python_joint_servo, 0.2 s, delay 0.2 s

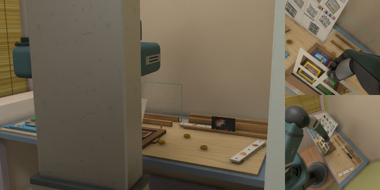R joints -21 48 111 8 30, 492 197 981, -41 17 -90, 90 -9 -42, 0, tips 15 39 124, 20 52 126, 5 52 125. Torso joints 847. Base. Camera -751 -404 1259, 91 37 -19, 37 -93 -1
arm.servo_j([-0.365, 0.834, 1.937, 0.134, 0.530])
arm.gripper.move(0.000)
arm.move_thumb(0.015, 0.039, 0.124)
arm.move_index(0.020, 0.052, 0.126)
arm.move_middle(0.005, 0.052, 0.125)
torso.move(0.847)
base.move(0.000, 0.000, 0.000)

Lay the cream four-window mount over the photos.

arm.gripper.move(0.013)
arm.move_thumb(0.014, 0.031, 0.124)
arm.move_index(0.019, 0.062, 0.125)
arm.move_middle(0.005, 0.060, 0.125)
